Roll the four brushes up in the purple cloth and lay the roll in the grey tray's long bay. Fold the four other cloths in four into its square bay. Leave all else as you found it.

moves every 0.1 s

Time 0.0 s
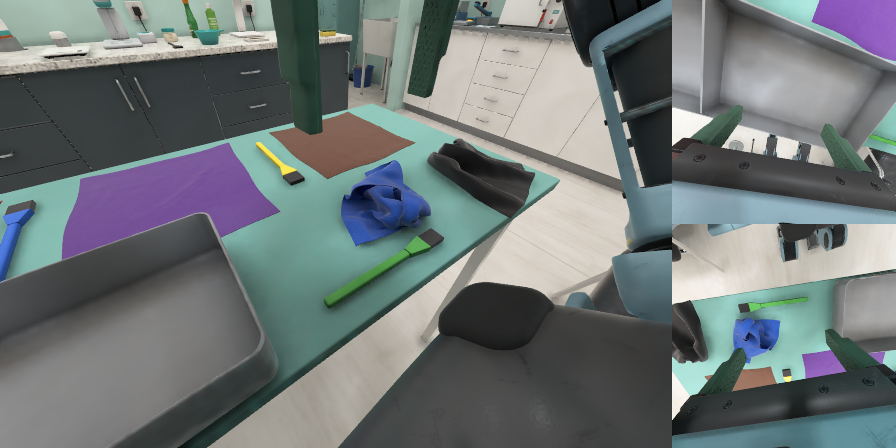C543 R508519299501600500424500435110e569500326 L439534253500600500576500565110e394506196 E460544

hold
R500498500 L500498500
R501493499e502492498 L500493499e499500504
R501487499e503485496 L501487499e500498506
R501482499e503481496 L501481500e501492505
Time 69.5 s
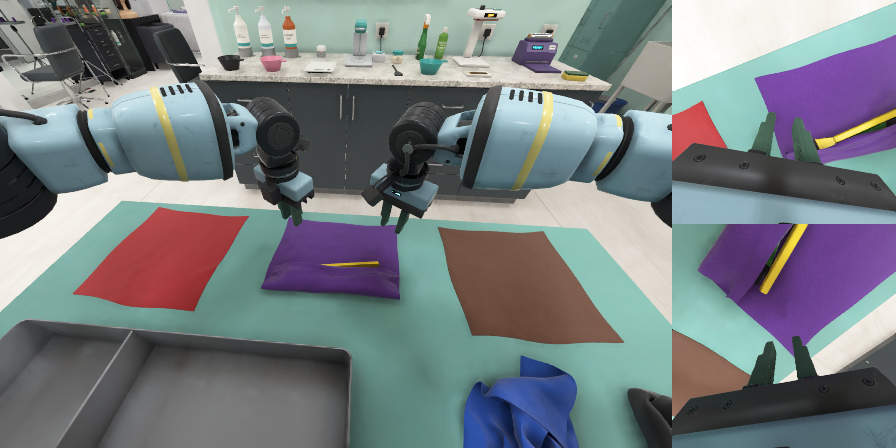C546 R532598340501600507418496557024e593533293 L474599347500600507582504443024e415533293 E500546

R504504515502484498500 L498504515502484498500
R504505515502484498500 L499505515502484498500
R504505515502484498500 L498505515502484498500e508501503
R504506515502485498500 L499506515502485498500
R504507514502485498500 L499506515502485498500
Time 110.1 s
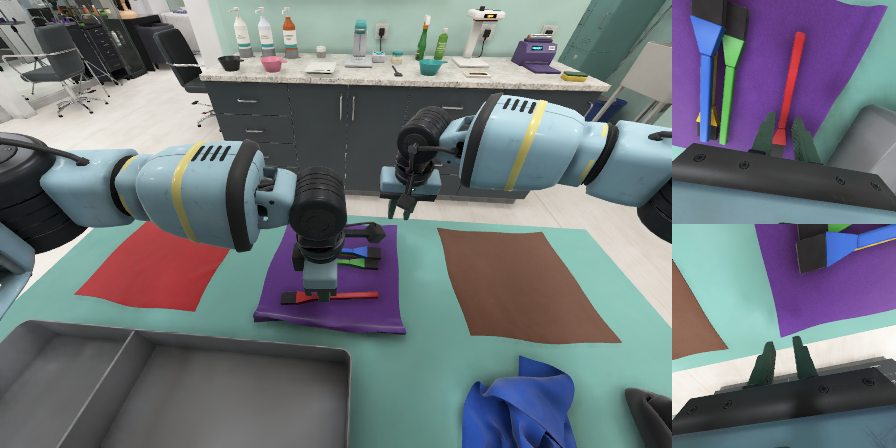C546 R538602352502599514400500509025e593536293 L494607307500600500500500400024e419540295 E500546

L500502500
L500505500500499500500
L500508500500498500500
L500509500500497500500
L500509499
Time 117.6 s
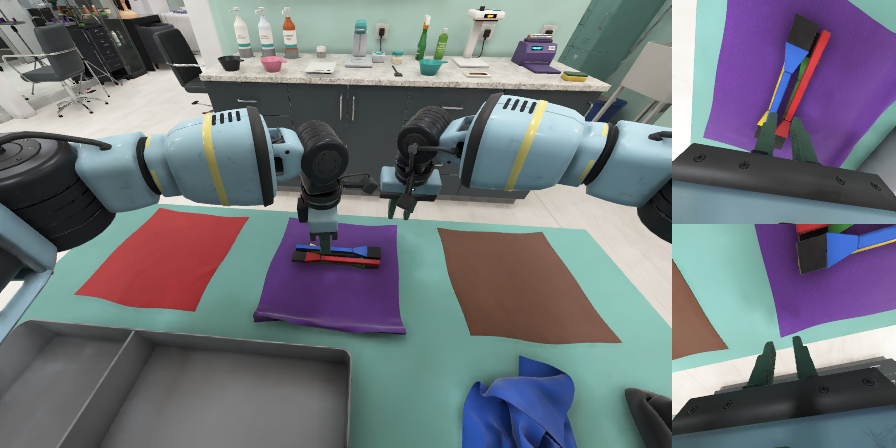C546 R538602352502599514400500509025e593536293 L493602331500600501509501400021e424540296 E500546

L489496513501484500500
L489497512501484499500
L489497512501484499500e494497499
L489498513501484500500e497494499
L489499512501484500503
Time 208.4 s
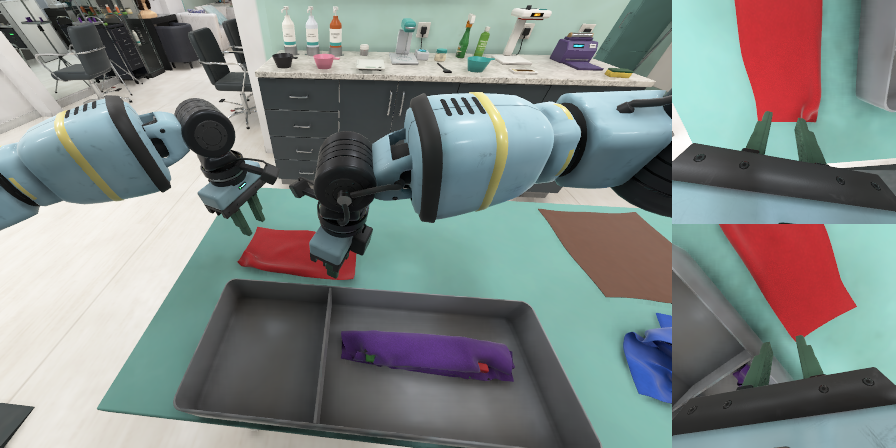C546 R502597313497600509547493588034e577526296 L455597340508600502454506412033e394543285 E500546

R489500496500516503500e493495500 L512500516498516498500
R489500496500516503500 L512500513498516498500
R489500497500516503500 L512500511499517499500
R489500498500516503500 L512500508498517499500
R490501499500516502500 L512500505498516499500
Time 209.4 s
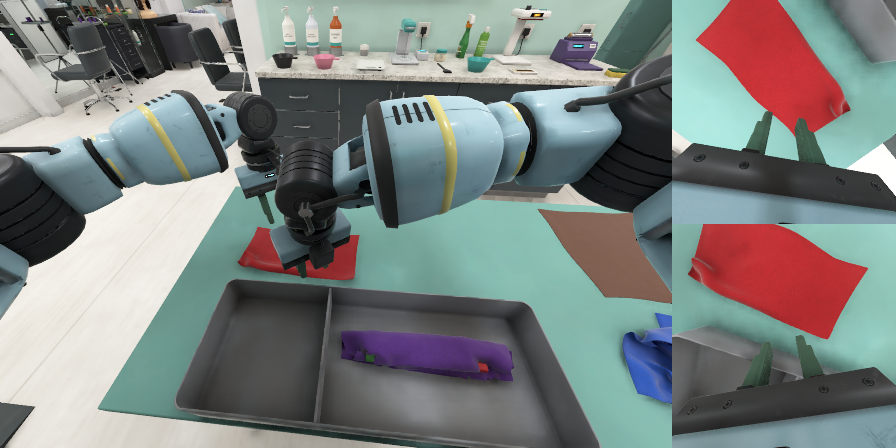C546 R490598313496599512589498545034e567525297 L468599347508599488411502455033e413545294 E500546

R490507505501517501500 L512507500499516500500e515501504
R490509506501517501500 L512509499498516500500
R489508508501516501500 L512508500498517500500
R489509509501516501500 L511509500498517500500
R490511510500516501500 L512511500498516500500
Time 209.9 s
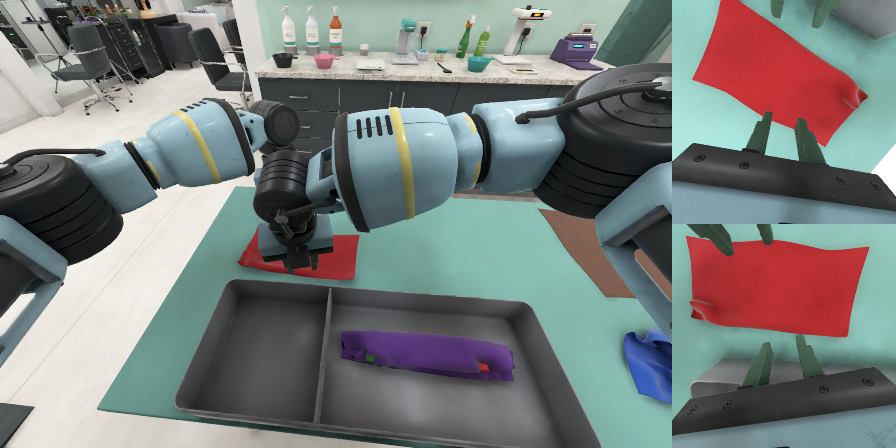C546 R484603317499599515599499516034e559527297 L475603346504598483401501484033e422546296 E500546

R490511511500516501500 L512512500498516501500
R491510510501515501500 L511511500499515501500
R492509509501513501500 L509509500499513500500
R494507507500510501500 L506507499499509500500
R496505505500507500500 L505506499500506500500
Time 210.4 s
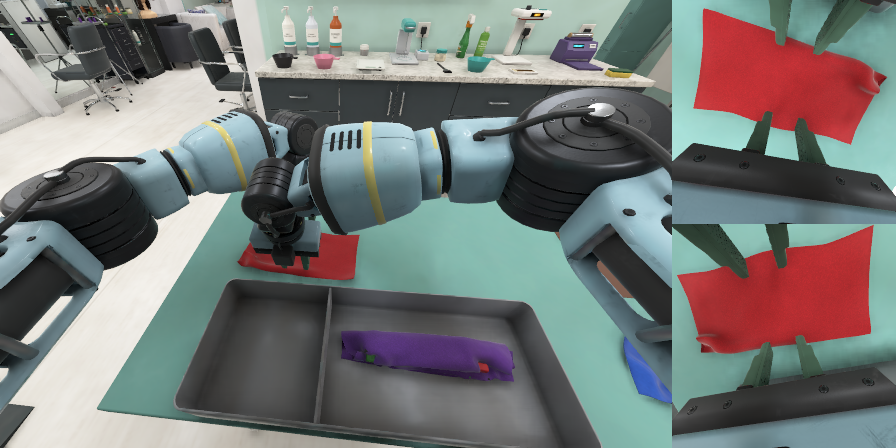C546 R480608321501599515600500492034e552531297 L479608346499598480400500507033e431549297 E500546

R498502503 L503503500500504500500
hold
R500500500
hold
R500501500
R500505500 L499504500
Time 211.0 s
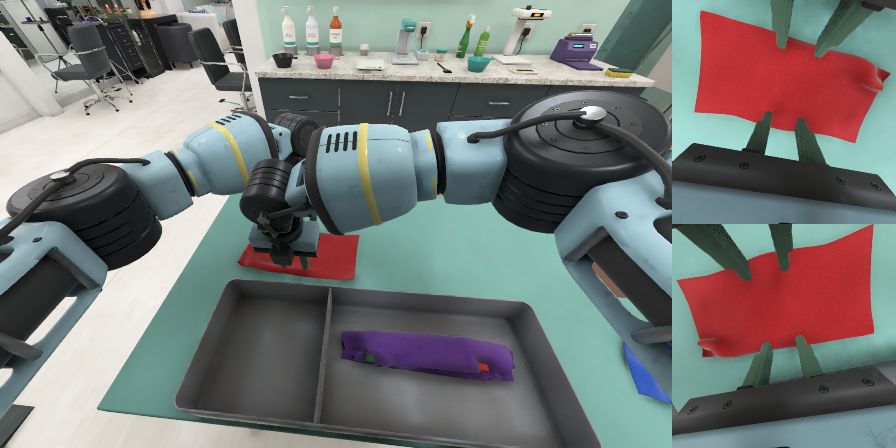C546 R480608322501599515600500490034e551532297 L480608346498598480401501510033e432550297 E500546

R500509500 L499509501500499501500
R500510500e498503500 L499511501
R501510500e499502500 L500510500
R500506500501500500500 L500506500
hold
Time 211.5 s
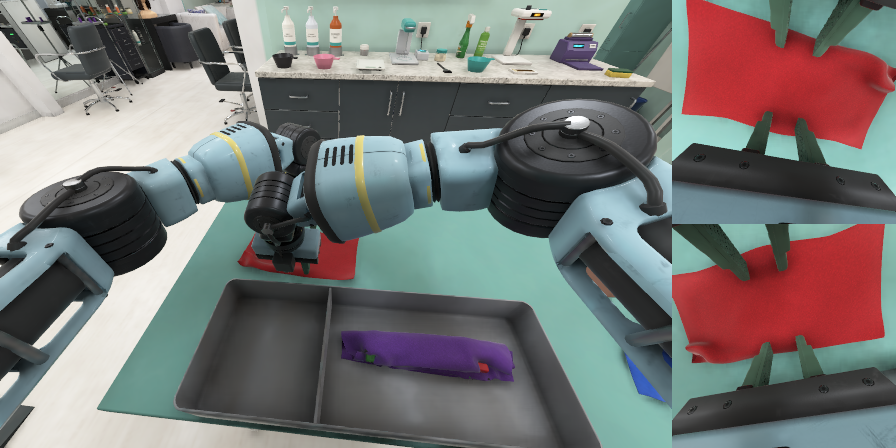C546 R480613322501599516600500490034e550534297 L479613346498598479400500509033e433552297 E500546

hold
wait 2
R500501500 L500501500
R500503500 L500503499
R500504501 L500504499
R500503501 L500503499
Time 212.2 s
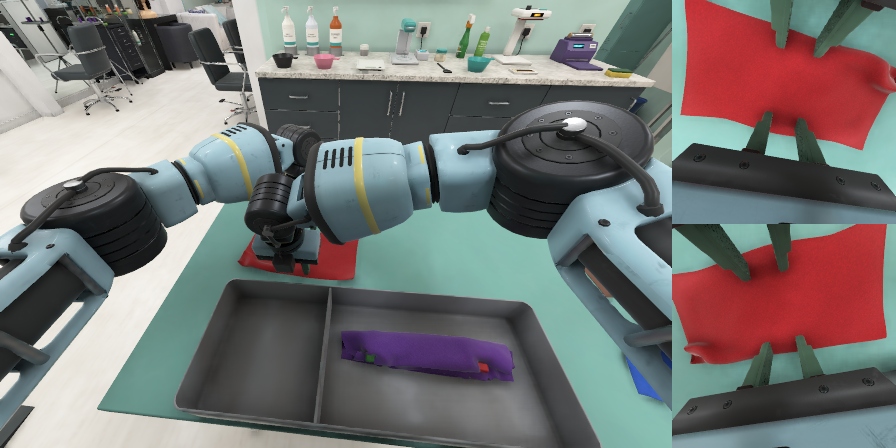C546 R480613322501599516600500490034e550534297 L480614346498598480400500509033e433552297 E500546

R500503501 L500504499
R501503501500500500496 L500504500500500500497
hold
L500503500
L500503500499500500497
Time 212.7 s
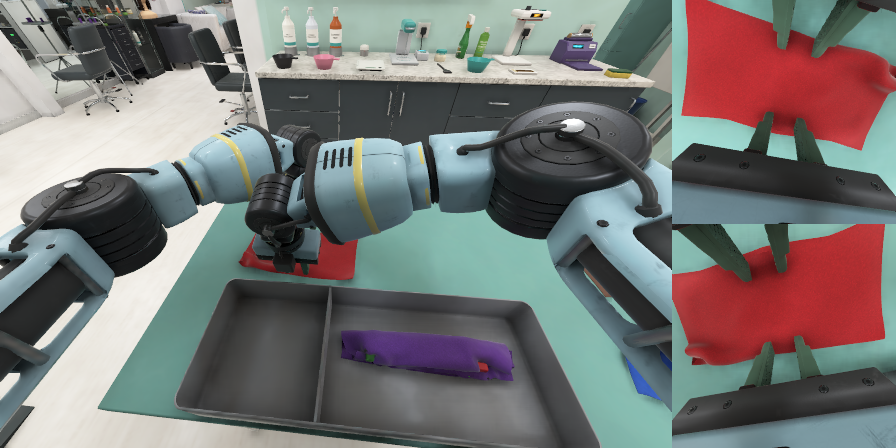C546 R480614322502599516600500490030e550534297 L480614346498598480400500509030e433553297 E500546

hold
hold
R500503500500500501496 L500504500500500500497
hold
R499503501500500500497 L500503500
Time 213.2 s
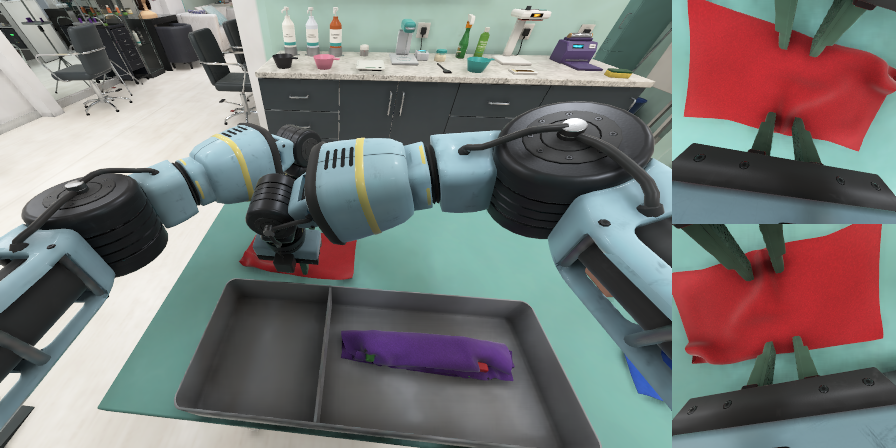C546 R480613322501599516600500490026e550534297 L480614346498598480400499509024e433553297 E500546

hold
R500503500500500500497 L499503500500500500496
R500503500
R500503501500500501496 L500504500500500500496
hold
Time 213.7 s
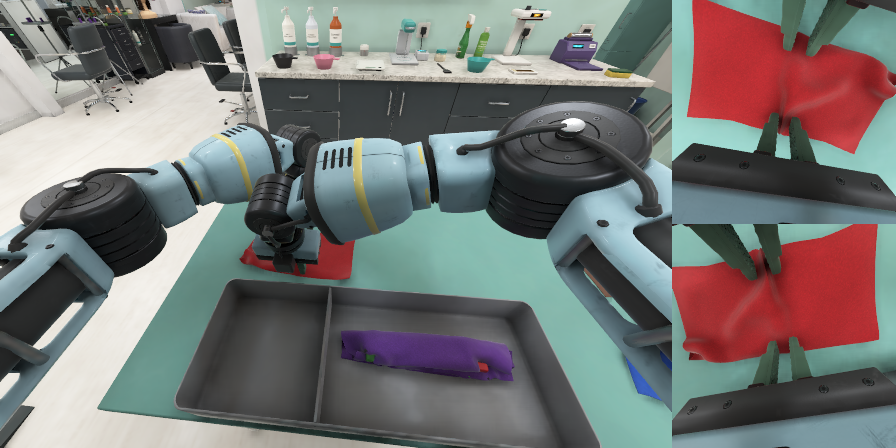C546 R480613322502599516600500490016e550534297 L480614346498598480400499509017e433553297 E500546

L500503500499499500497
hold
R500503500499500500496 L499504500499500500497
hold
R499503500500500500497 L499503500500500500500
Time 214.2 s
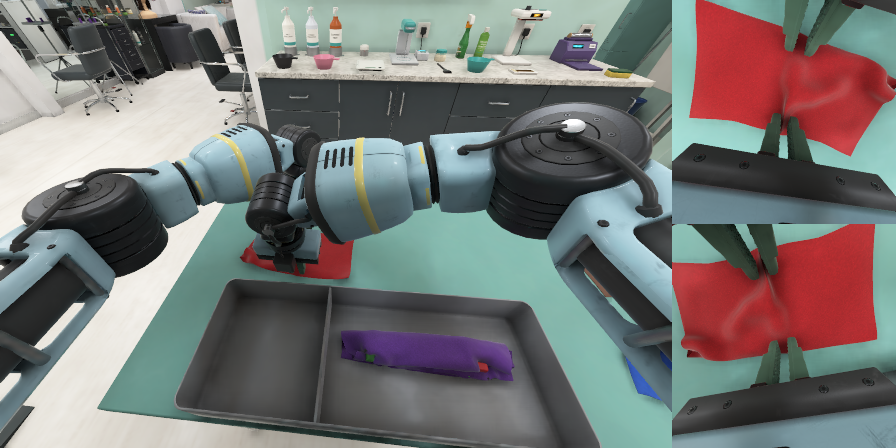C546 R480614322502599515600500490012e550534297 L480614346498598479400500509011e433553297 E500546

hold
R499503501500500500497 L500504500500500500497
L500504500500500500497
R500503500500500501497 L499503500500500500497
hold
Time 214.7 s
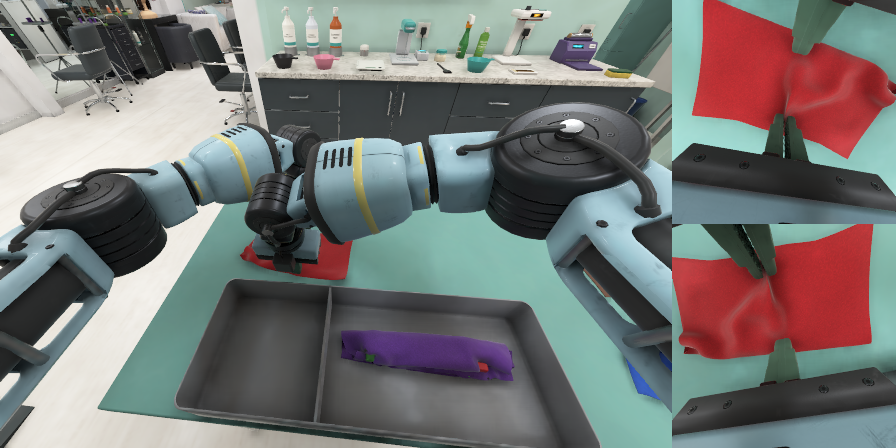C546 R480614322501599516600500490000e550534297 L480614346498598480400500509004e433553297 E500546

L499504500
hold
L499503500
hold
R500504500
L499504500
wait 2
R500500500
R500496500500500499510
R498493502
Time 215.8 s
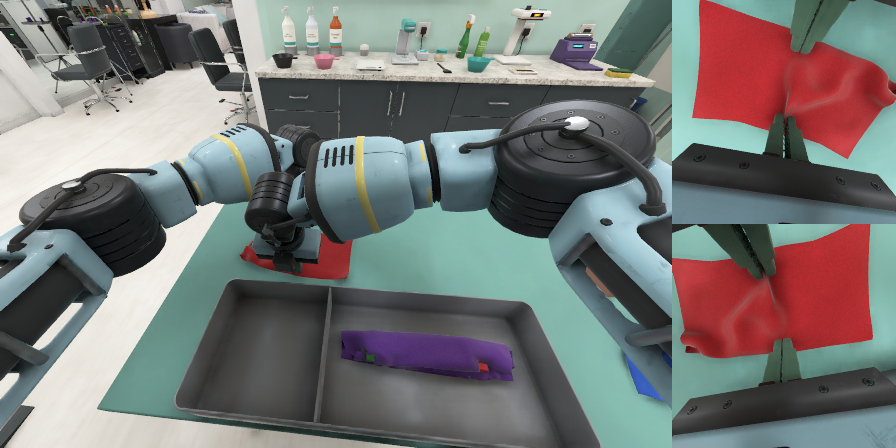C546 R480612322502599516600500490008e550534297 L480614346498598480400500509004e432553297 E500546

R496493503500499500524
R495495503
R494498504499500500514
R493499504
R493501503500500500504
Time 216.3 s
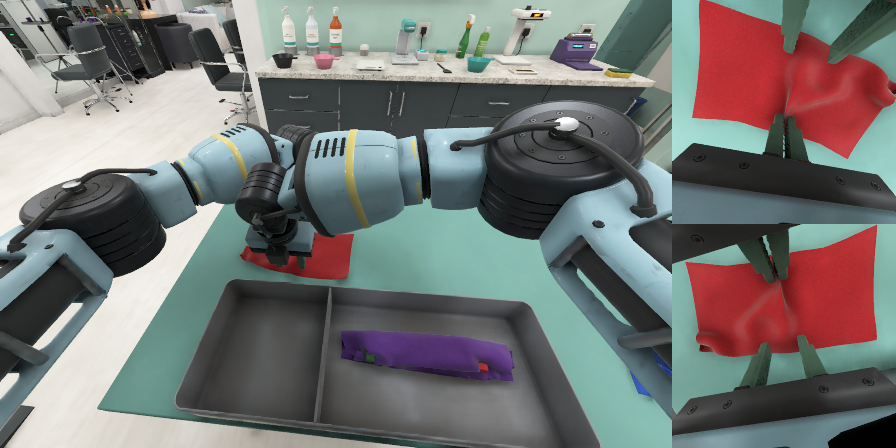C546 R477610324502599515600500491042e547534297 L480614346498598480400500509004e433553297 E500546

R495504502
R498507502
R499507502
R500506501
hold
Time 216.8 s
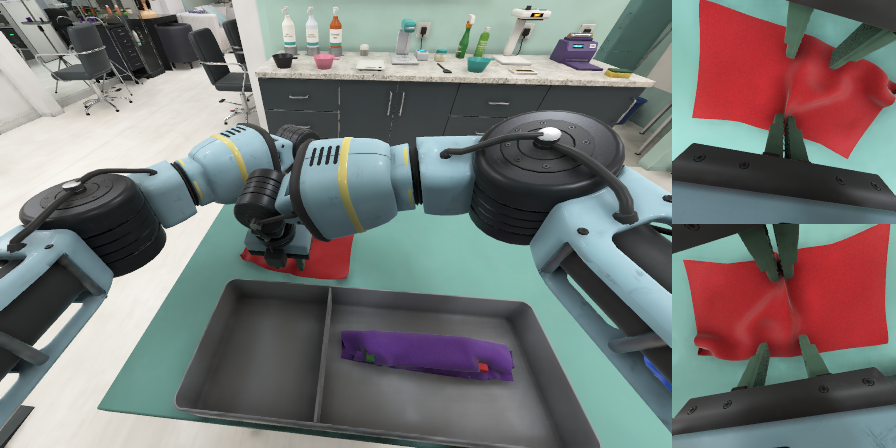C546 R476613324502599516600500491042e546536297 L480614346498598480400500509004e433553297 E500546

hold
hold
R500501501
R500502501
R500503501
R500504501
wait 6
R500504501500500500500
R500504501500500499500
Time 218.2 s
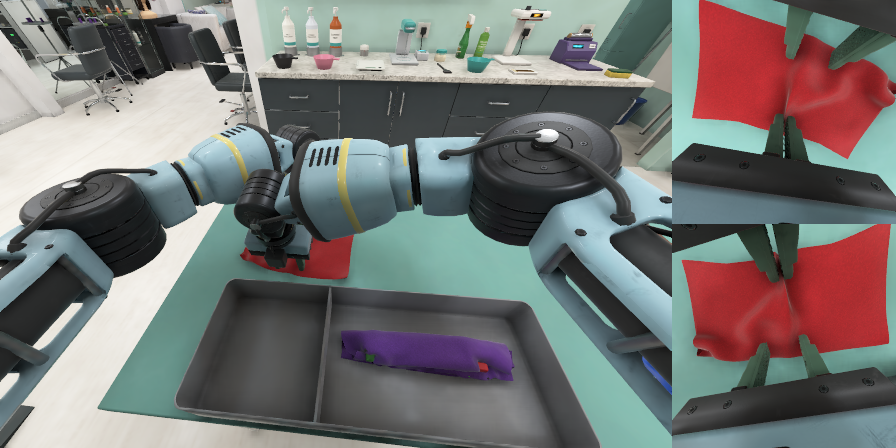C546 R476613325502599515600499491042e545536297 L480614346498598480400500509004e432553297 E500546

hold
hold
R500504500500500500496
hold
hold
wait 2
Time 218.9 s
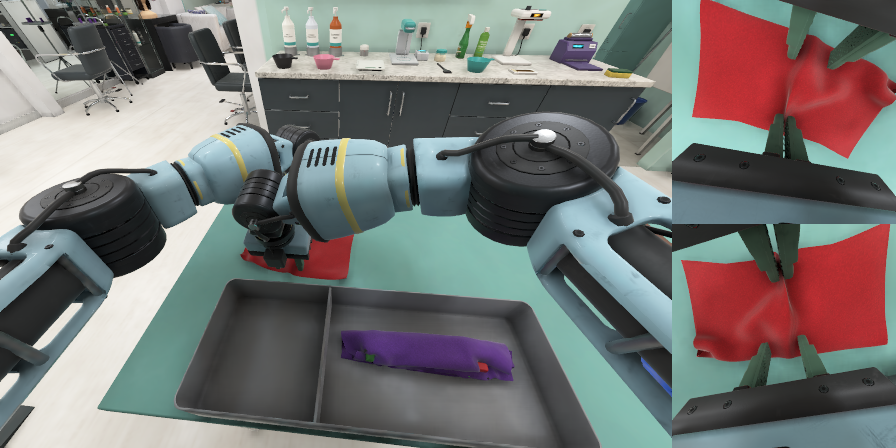C546 R476614325503599516600499491038e545536297 L480614346498598480400500509004e432553297 E500546

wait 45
R500504501500500500495
hold
hold
hold
R500504500499500500496
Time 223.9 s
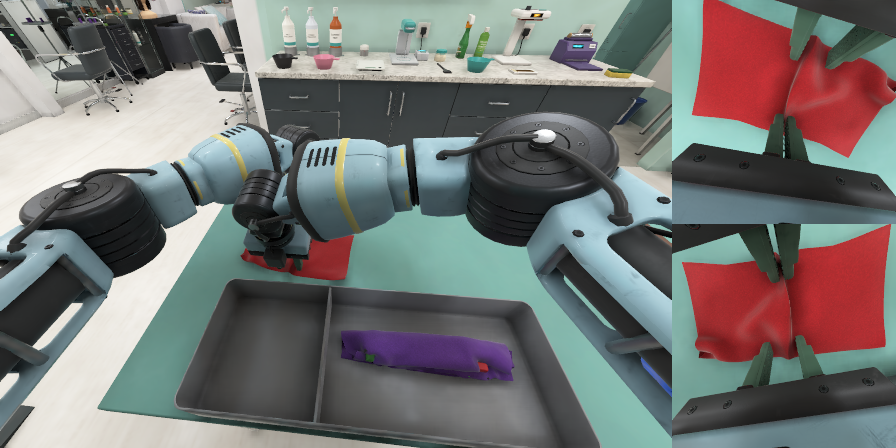C546 R476614325503599516600499491033e545536297 L480614346498598480400500509004e432553297 E500546

hold
R501504500500500500497
hold
R500504500500499499497
hold
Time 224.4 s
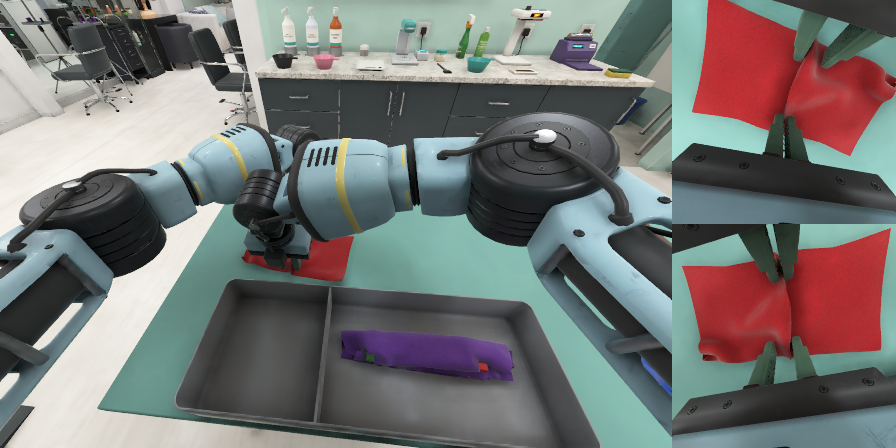C546 R476613325503599516600499491024e545536297 L480614346498598480400500509004e432553297 E500546

R500504500500500500500
hold
R500504500499500500496
hold
hold
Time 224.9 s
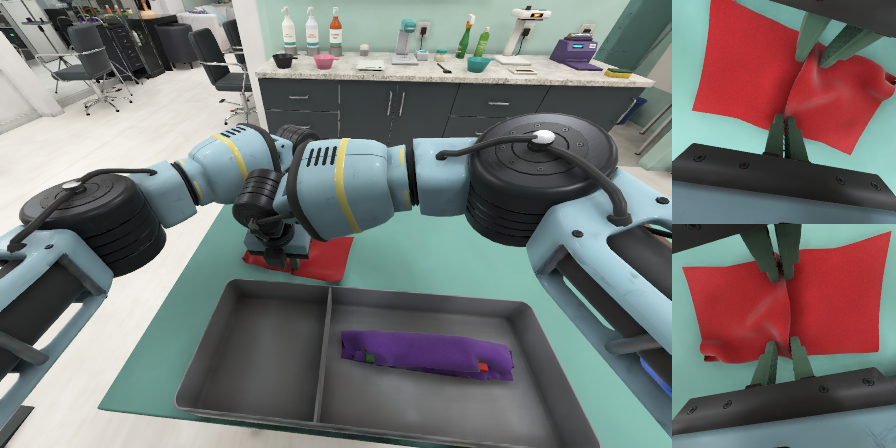C546 R476614325503599515600499491020e545536297 L480614346498598480400500509004e432553297 E500546

hold
R500505500500500500495
hold
R501504500
hold
R500504500500500500495
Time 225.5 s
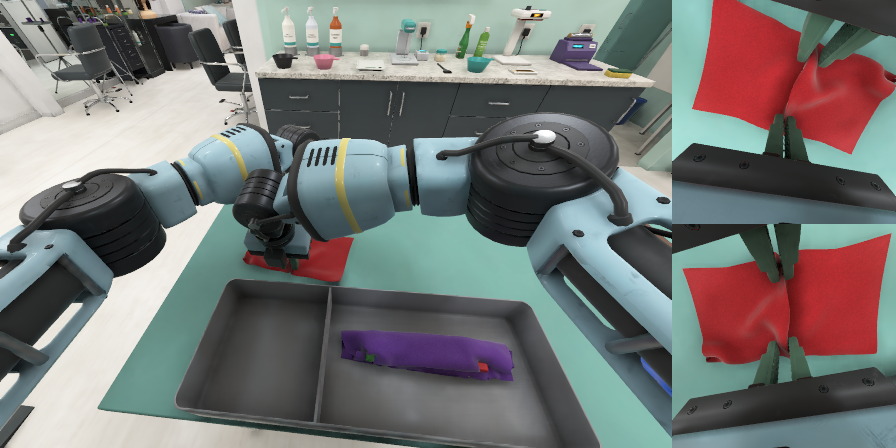C546 R476613325503599515600499491016e545536297 L480614346498598480400500509004e432553297 E500546

hold
hold
hold
R501504500500500499496
hold
R500504500499500500497
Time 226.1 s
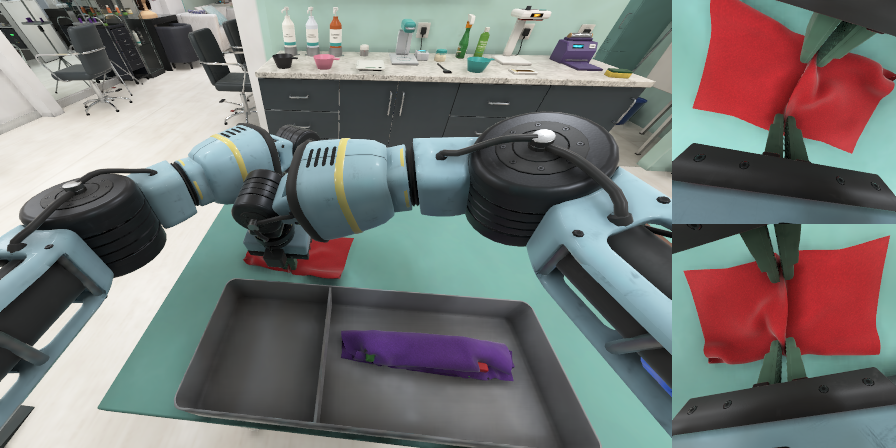C546 R476613325503599516600499491009e545536297 L480614346498598480400500509004e432553297 E500546

hold
hold
hold
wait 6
R502496499501501500500 L498495500499501500500
R504487499502502500500 L497486501498503500500
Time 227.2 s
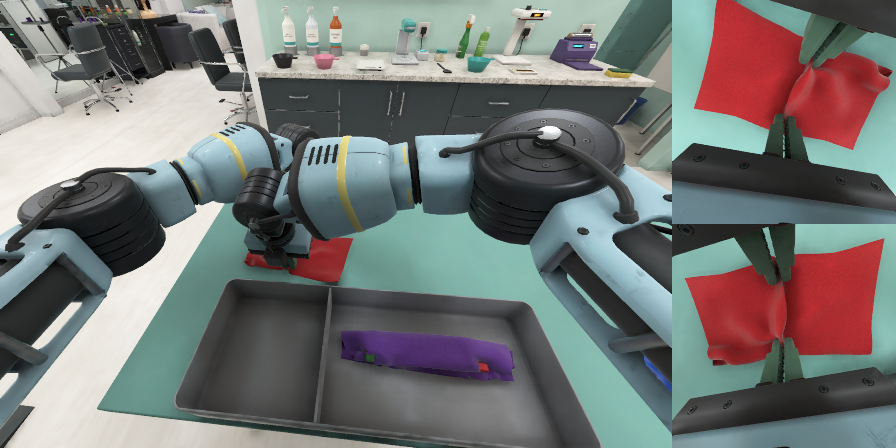C546 R477612324503599517599499489004e545535296 L479612346498598479401500510004e432552297 E500546

R504475498502502500497 L496474502499503500500
R505466497502501500500 L496467500
R505463497501498501500 L496463500500498500500
R505464497500494500504 L495463500500494500500
R505464498500489500500 L495464500500489500500e492479499
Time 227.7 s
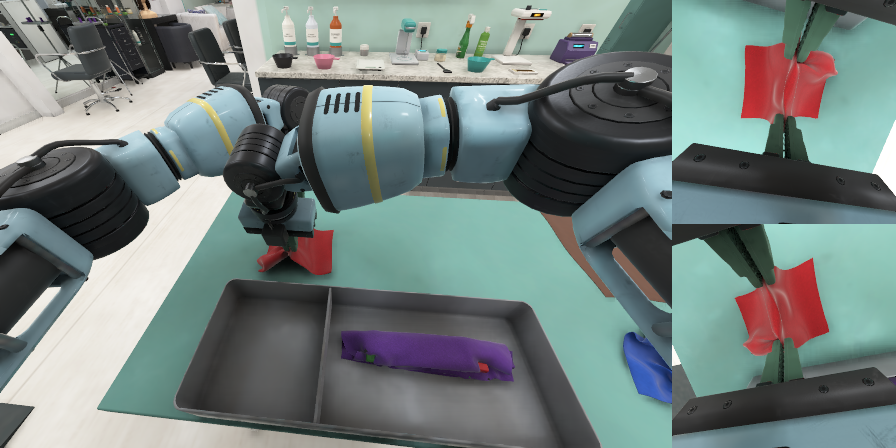C546 R479594324501598519600500494004e551525296 L477594346499598478400500506004e430545297 E500546

R505465498500486500500 L494464499500486500500
R505467497500484500500 L494466498500484500500
R504471496499483499500 L494469498500483500500
R505474496499483499500 L493473496500482500500
R505477494500483500500 L492476493500482500500
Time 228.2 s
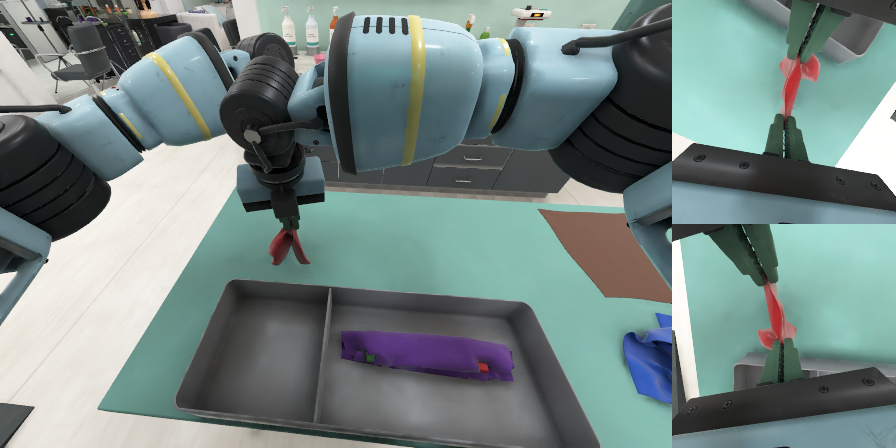C546 R482578322496598519597500524004e557518294 L474578344505598479403500476004e424536296 E500546

R506479492500482500500 L492479490500482501500
R506481490500482499500 L492480487500482501500
R506484489500483499500 L492483485500482500500e476490493
R505485488499483500500 L491485483500482500500
R504487488499483500500 L491487482500482500500
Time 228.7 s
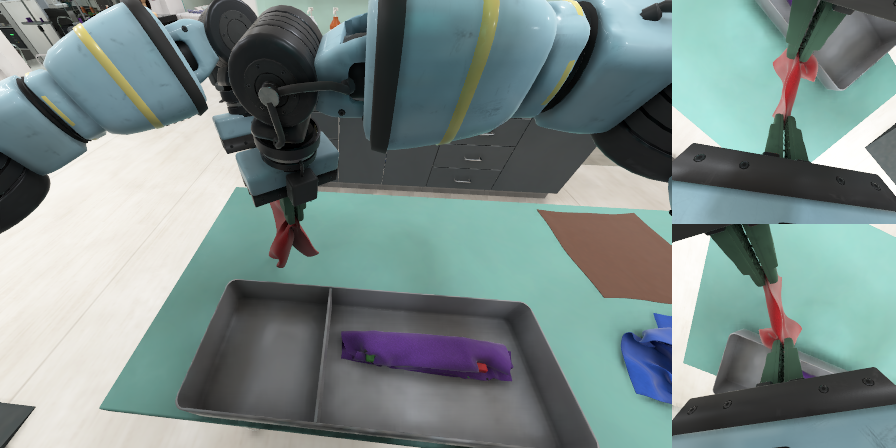C546 R485569317490598516584500554004e565515294 L471570336511598482415500447004e413533293 E500546

R504490487500483500500 L492489481500482500500
R503492486500483500500 L492491479500482500500
R502493485499482500500 L492493477499482501500
R502495483498483500500 L492495476499483501500
R501497481498483500500 L492496474498483501500e477496487
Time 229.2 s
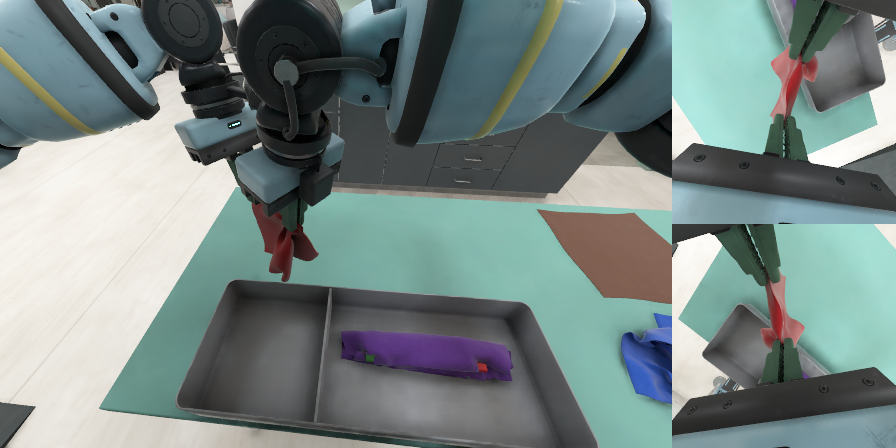C546 R486565309485598511563501578004e569515293 L467566324516598486436499423004e400532287 E500546

R501498479498483501500 L492497470497482502500e477495486
R501497477497483502500e508503500 L492497468497482503500e480496486
R501498476496484502500e507503500 L492498466496483503500e480497487
R500497475495484502500 L492497464495484502500e481496486
R500499474495485501500 L492498463495485502500
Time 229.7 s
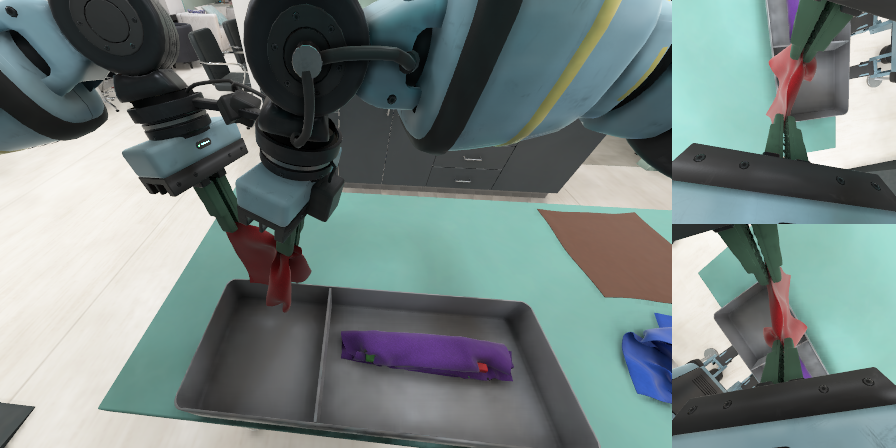C546 R486563297479598500536508593003e573516294 L464564306518597484463492407004e389529280 E500546

R501500473495487501500 L493499463495487502500
R501500471495489501500 L494500462495488503500
R500501470494490501500 L493501462495489503500
R499502469494491501500 L493502462494490502500e486497486
R498503468494492501500 L493503462494491502500e487496486
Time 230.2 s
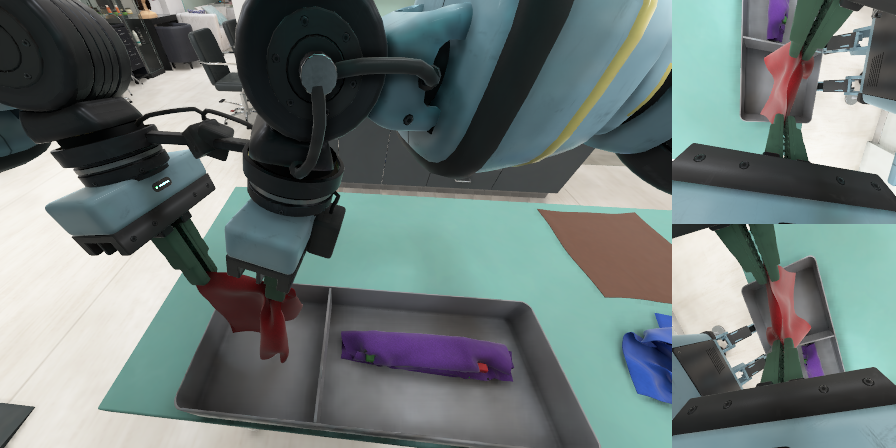C546 R485563281478597487517517597003e573519295 L462564285519596479483483403004e381528273 E500546

R498504467494492500500 L493504462494493502500
R498506467494493500500 L494505463494494502500
R498513470496496500500 L494513467496496501500
R499520474497498499500 L495520473498498501500
R500524482e495506502 L496524481
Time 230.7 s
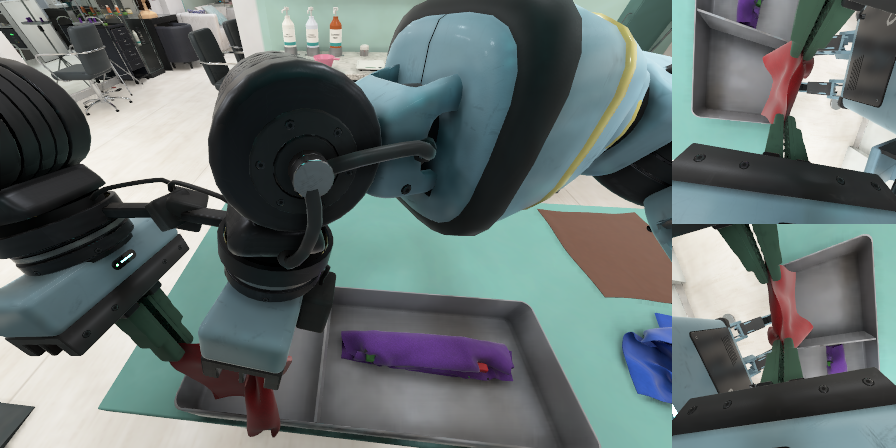C546 R483570265479595478508524597003e569523296 L460570268520595475490476403004e375531267 E500546

R500525489 L496525489
R501521494 L497521494e496507497
R501516497 L498515497
R502509498 L498508499
R502504499
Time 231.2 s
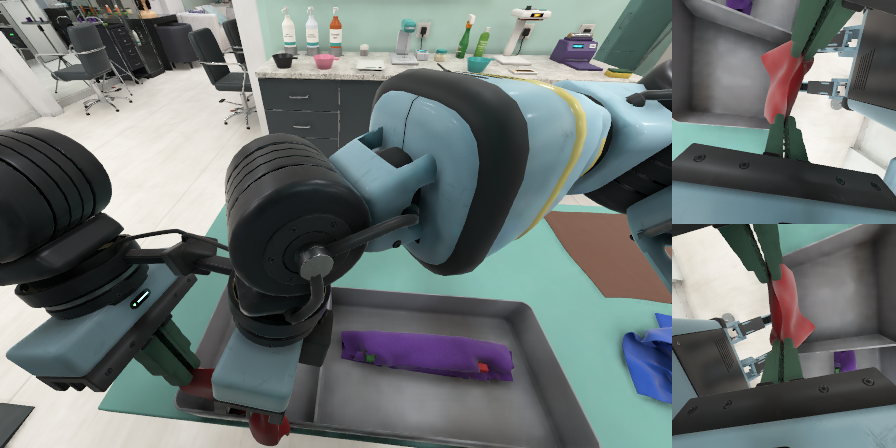C546 R483578263479595478508524597003e568526297 L460578266520595475490476403004e373534266 E500546

hold
hold
L498500500
hold
hold
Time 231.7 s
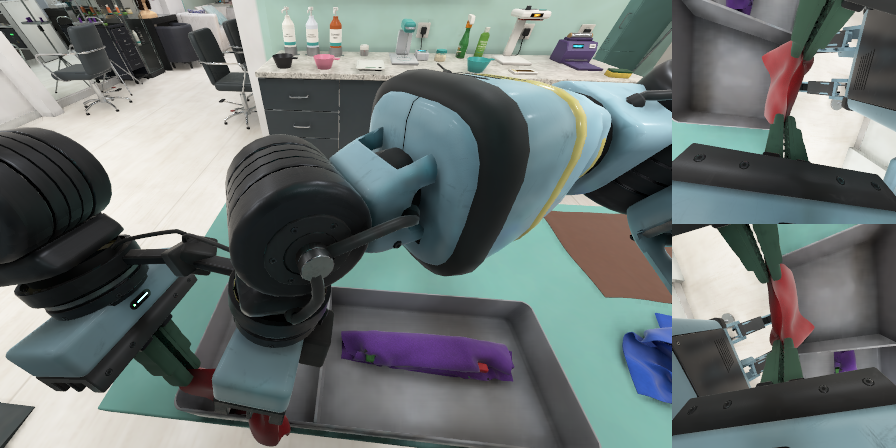C546 R483578263479595478508524597003e568526297 L460578266520595475490476403004e373534266 E500546

hold
hold
hold
hold
hold
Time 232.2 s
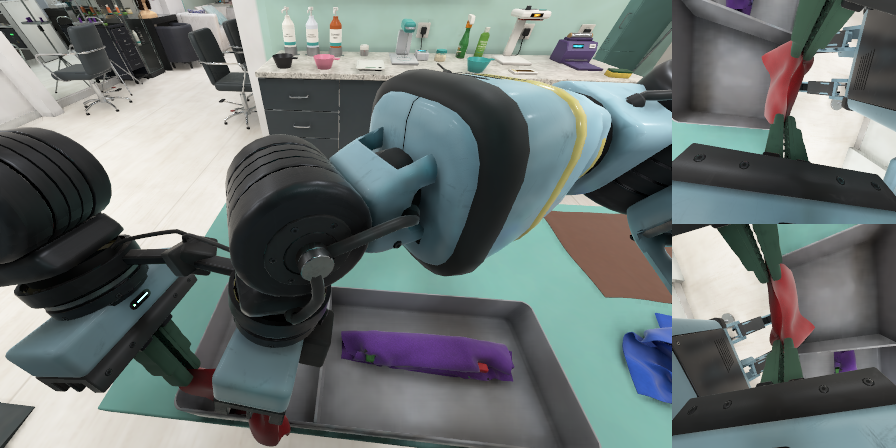C546 R483578263479595478508524597003e568526297 L460578266520595475490476403004e373534266 E500546

R501497501e500503501 L498497500e501506502
R501489501501501500500e500504501 L498489500e502511504
R501481500e499499500 L498481501e504510505
R502475500e499493499 L498475501501500501500e506504504
R502474500500500499500e498490498 L498473500e507500504
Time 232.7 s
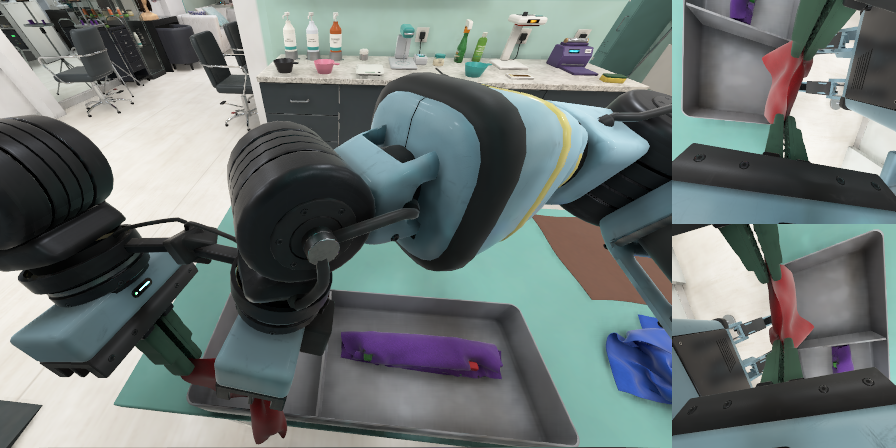C546 R483576265478595480509523597003e568533299 L460577269520595476490477403004e375545270 E500546

R502478500e498491497 L498478500e506498502
R501481500e499491497 L498481500e506497500
R501484501e500491496 L498483501e506496498
R502491501499500499500e501497496 L498491501499500501500e505501497
Re500505498 Le504507498
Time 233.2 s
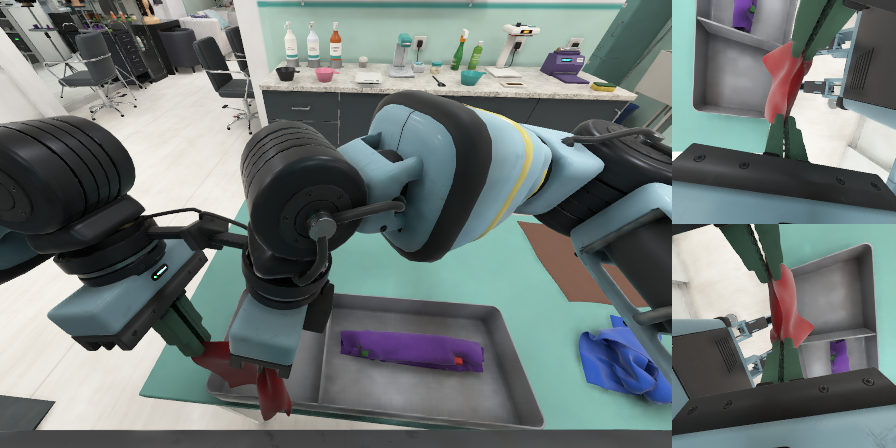C546 R483580270478595479508523597003e567540302 L460580273520595475490476403004e378556275 E500546

R501502501
R501502500499501499500
L498500500
hold
R502500503 L498500502
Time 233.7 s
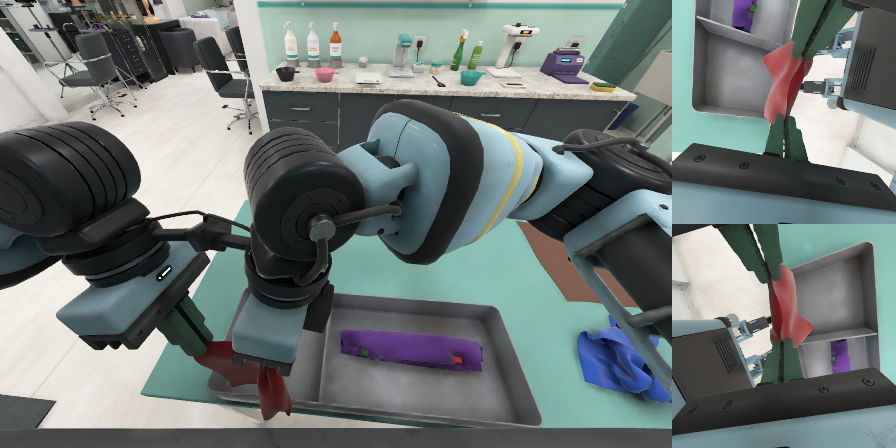C546 R483580270478595479509524597003e567542302 L460581274520595475491476403004e378558275 E500546

R502500510501500499500 L499500510501500501500
R503500519502500499500 L501500519502500501500
R504501528504501499500 L502500527504500501500
R505502534505501500500 L503501532505500500500e505493506
R504502536505501500500 L503502535505500500500e504489505
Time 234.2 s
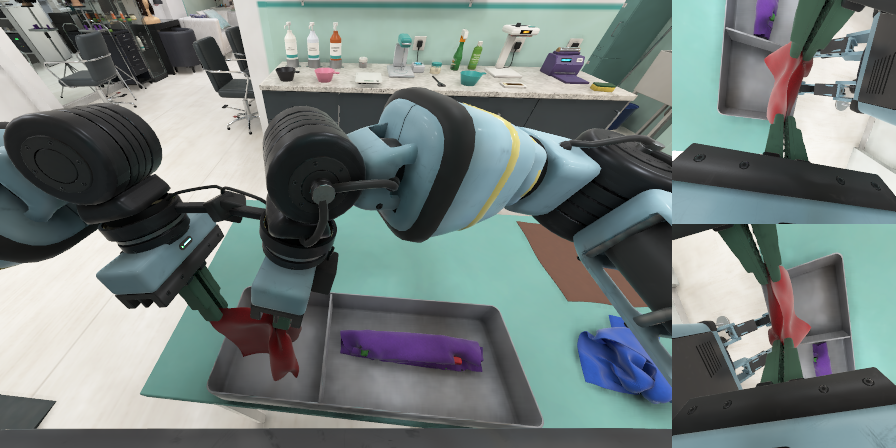C546 R484581283478596484509518598003e570542302 L461581286520596480490481402004e381557277 E500546

R504502537505501499500 L503501536505500500500e506493506
R504502537505501499500 L504501536506499500500e508497508
R504503537505501500500 L504503536506499500500
R504502537505501500500 L504502536506500500500
R504501537505500499500 L504501536505500500500
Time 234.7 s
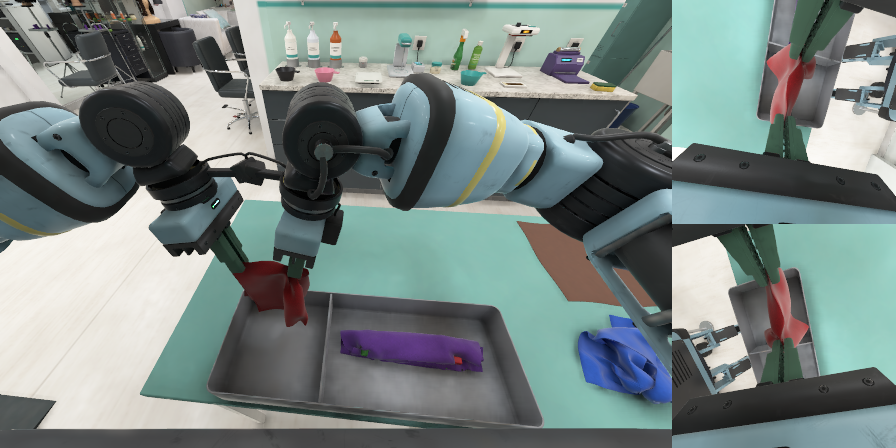C546 R486581302479597492509510599003e573541302 L463582305520597489491490401004e385555281 E500546

R504503536505500499500 L504502536505500499500
R504504536506501499500 L503503536505500499500
R504505535506501500500 L504504535506500500500
R503508533506500500500 L504508533506499500500
R503516528505500499500 L503516528506499499500
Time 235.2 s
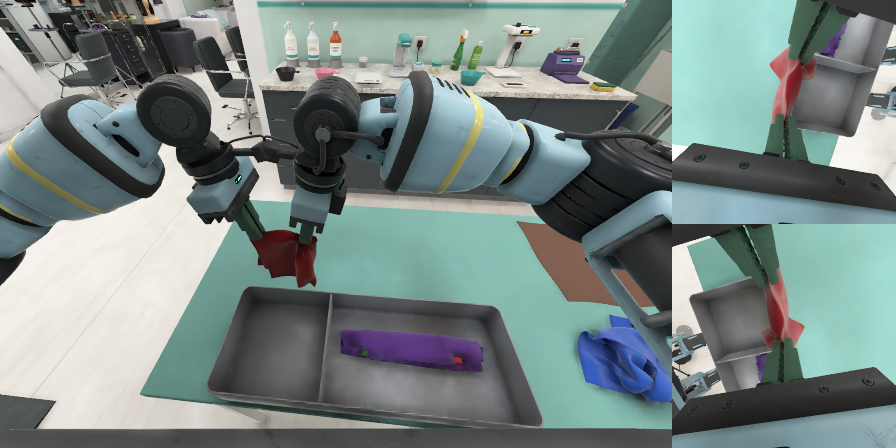C546 R488585320480598502510500600003e572542302 L464585323521598497491499400004e391556286 E500546

R502524520505500499500 L502524521505500499500
R501526512504500500500 L501526513504500499500e499509497
R501523507503500500500 L501524507503500500500
R501518503 L500518503
R500513501 L500513501501500500500
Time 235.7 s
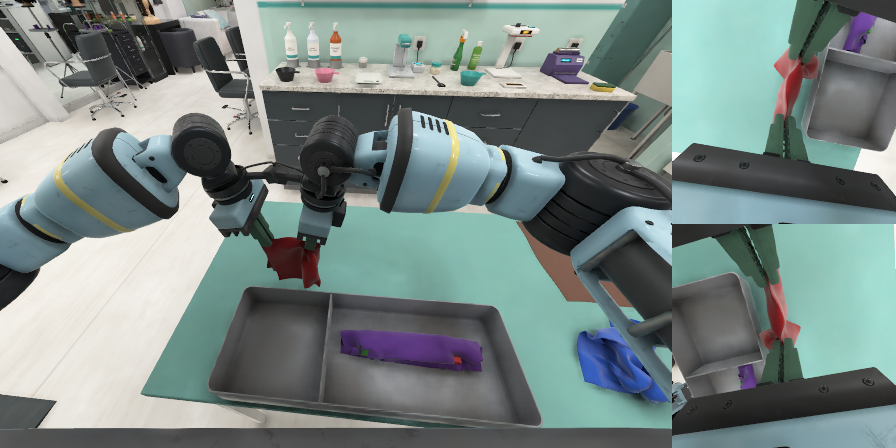C546 R488597325481598506510495599003e573548302 L465598328522598502491504401004e391562285 E500546

L500505501
R500501500
hold
hold
hold
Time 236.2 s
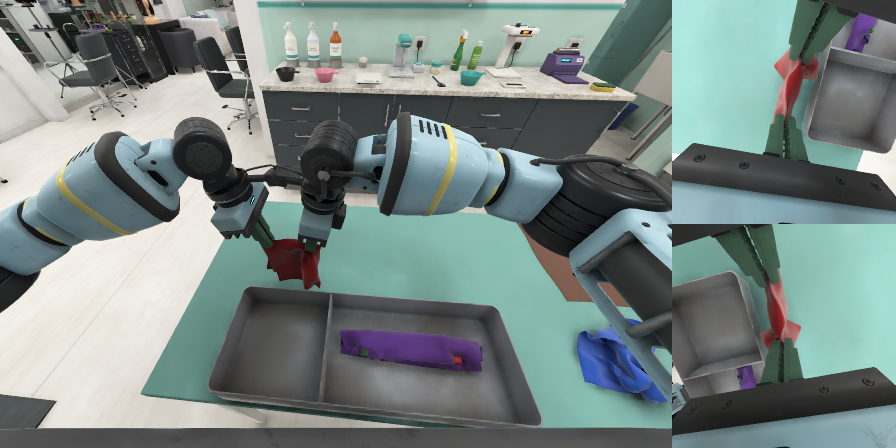C546 R488598325481598506510495599003e573549302 L465598328522598503491505401004e391562285 E500546

hold
hold
hold
hold
hold
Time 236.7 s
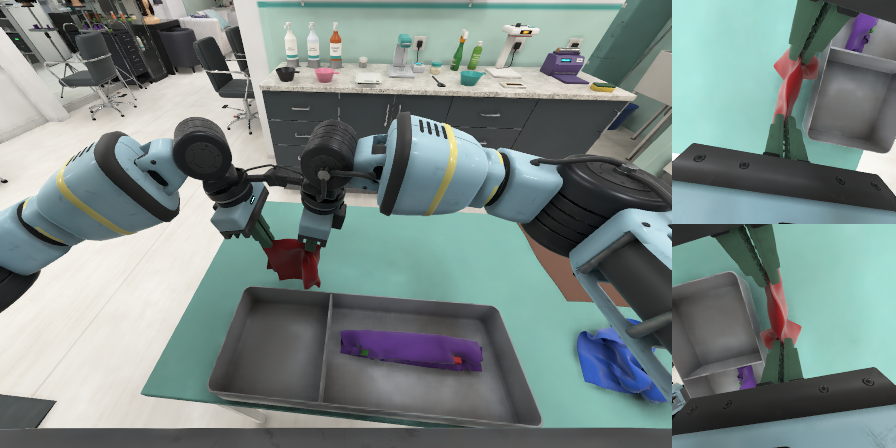C546 R488598325481598506510495599003e573549302 L465598328522598503491505401004e391562285 E500546

hold
hold
hold
hold
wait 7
R500504499 L501504498
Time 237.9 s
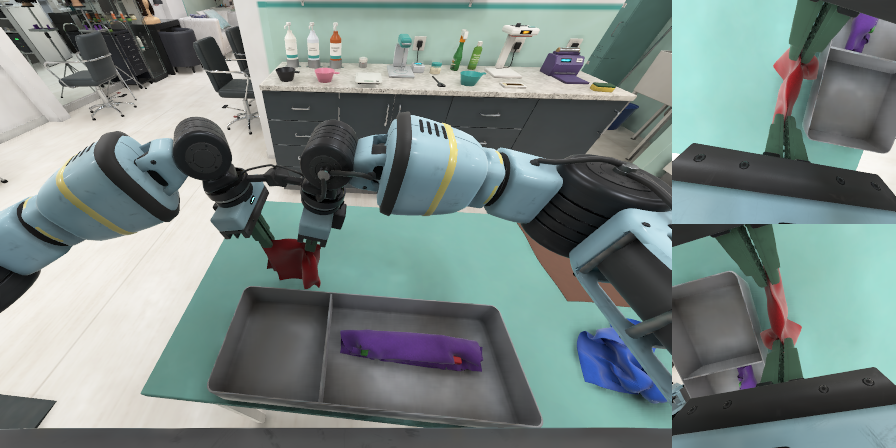C546 R488598325481598506510495599003e573549302 L465598328522598503491505401004e391562285 E500546

R501509496500500501500 L502509496
R501512493 L503512493499500499500
R501513490 L503513490
R499512485499500500500 L500512486
R498509483 L498509483
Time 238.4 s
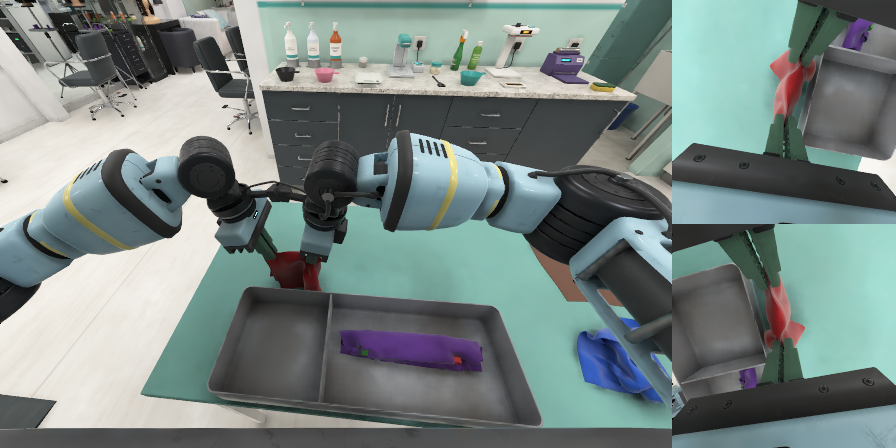C546 R488604321480598506510496599003e574552302 L466604324523597502491504401004e389566283 E500546

R498506482 L498506482
R498505481 L498506481
R498506481 L498506481
R498506482 L498506481
R498506482 L498506482
